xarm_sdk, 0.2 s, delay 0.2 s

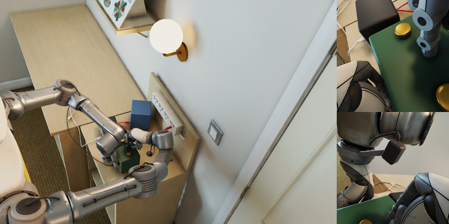R 602 105 882, -23 27 -94, -38 86 34, 0, tips 22 48 87, 18 53 134, 6 47 80, -11 43 71. L 519 88 789, 14 -41 -90, -3 -91 40, 0, tips 18 -41 122, 20 -61 123, 7 -49 68, -11 -47 60. Base. Camera 124 -706 2153, 45 52 -73, 83 -54 13
right.set_servo_cartesian([602.4, 105.2, 881.9, 160.1, -5.3, -154.0])
right.set_gripper_position(0)
right.move_thumb(22.5, 47.7, 86.9)
right.move_index(18.4, 53.0, 134.4)
right.move_middle(6.4, 47.2, 80.0)
right.move_ring(-11.0, 43.2, 71.4)
left.set_servo_cartesian([518.6, 88.3, 789.0, 155.9, -8.3, 1.6])
left.set_gripper_position(0)
left.move_thumb(18.1, -40.7, 122.0)
left.move_index(19.6, -60.9, 122.8)
left.move_middle(7.2, -49.0, 67.7)
left.move_ring(-11.0, -47.1, 60.2)
base.move(0.0, 0.0, 0.0)

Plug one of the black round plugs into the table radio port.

right.set_servo_cartesian([601.2, 107.3, 871.3, 160.6, -5.4, -154.0])
right.move_thumb(22.1, 48.5, 87.1)
right.move_index(16.5, 59.6, 136.6)
right.move_ring(-11.0, 43.2, 71.3)
left.set_servo_cartesian([516.9, 88.2, 788.1, 155.8, -8.1, 1.4])
left.move_thumb(17.9, -38.8, 122.2)
left.move_index(19.0, -62.7, 123.0)
left.move_middle(7.2, -49.0, 67.8)
left.move_ring(-11.0, -47.0, 60.3)
base.move(-0.2, 0.0, 0.0)
